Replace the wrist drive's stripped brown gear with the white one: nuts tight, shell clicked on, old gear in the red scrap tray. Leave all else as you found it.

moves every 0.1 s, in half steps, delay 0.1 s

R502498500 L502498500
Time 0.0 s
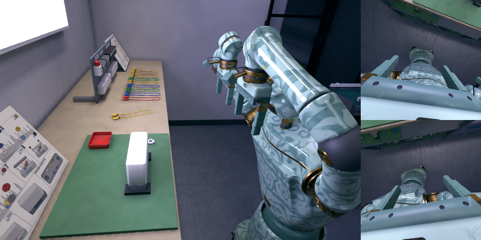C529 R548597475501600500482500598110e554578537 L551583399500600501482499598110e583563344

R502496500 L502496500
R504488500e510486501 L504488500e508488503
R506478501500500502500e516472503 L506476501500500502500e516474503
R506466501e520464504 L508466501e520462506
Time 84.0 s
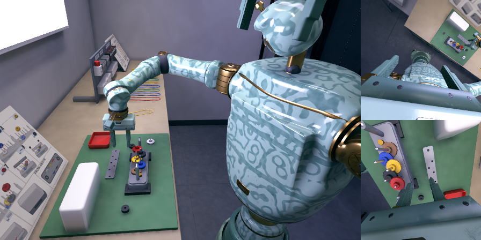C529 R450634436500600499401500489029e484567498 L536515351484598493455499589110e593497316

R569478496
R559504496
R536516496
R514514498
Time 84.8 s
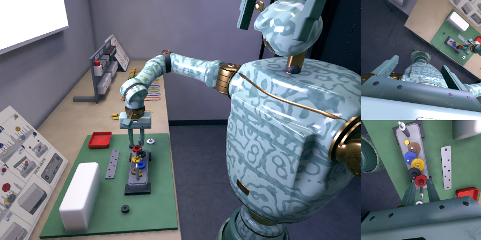C529 R465632435501600500401501489028e487567503 L536515351484598493455499589110e593497316

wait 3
R502512501
R502522501
R502520499
R499510498
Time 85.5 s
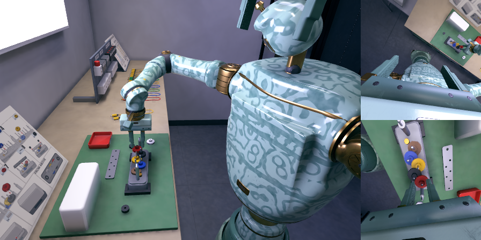C529 R465635435501600500401501489028e487568503 L536515351484598493455499589110e593497316

R500504500
hold
hold
R500500500501498502479
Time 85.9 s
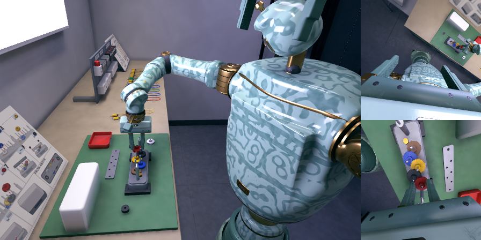C529 R465637435501600500401501489028e487568502 L536515351484598493455499589110e593497316

hold
R502498499500500500500
hold
R504494501e500490500
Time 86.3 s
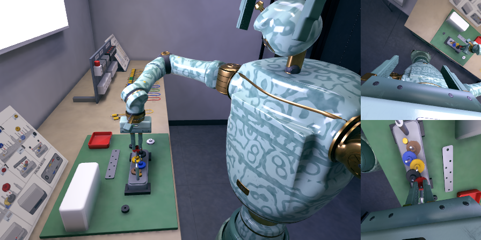C529 R464637435500600500401500488013e487568502 L536515351484598493455499589110e593497316

R504468501
R507442504
R530450525
R553472550
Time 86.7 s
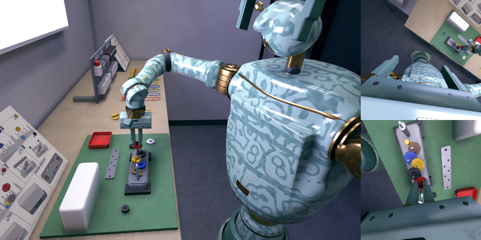C529 R465630435500600499401500488013e488565503 L536515350484598493455499589110e593498316

R563498566
R566524567
R559554557
R547576545502500499500
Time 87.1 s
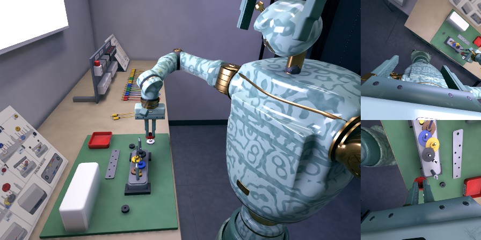C529 R478629448500600499401500488013e501568516 L536515351484598493455499589110e593498316

R537586538
R531588529
R519572518
R508554508
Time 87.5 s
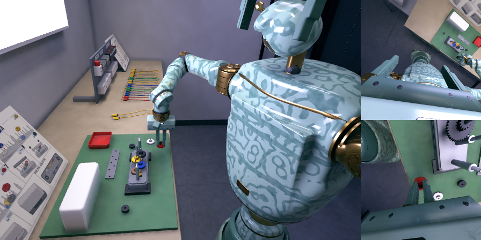C529 R487648456501600500401501488013e508572522 L536515351484598493455499589110e593498316

R503534503
R502520501
R500508500
hold
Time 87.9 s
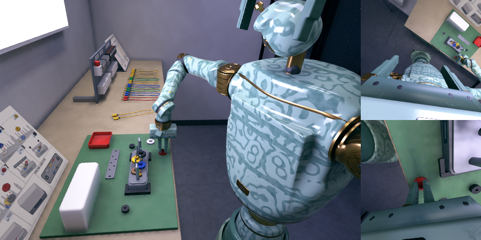C529 R488656457500600500401500488013e507573521 L536515351484598493455499589110e593498316

hold
hold
R500500500500500500515
hold
hold
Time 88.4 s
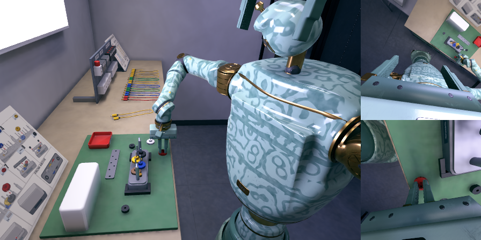C529 R488657457501600500401501489021e507573521 L536515351484598493455499589110e593498316

hold
R500494500
R502482499
R498464494
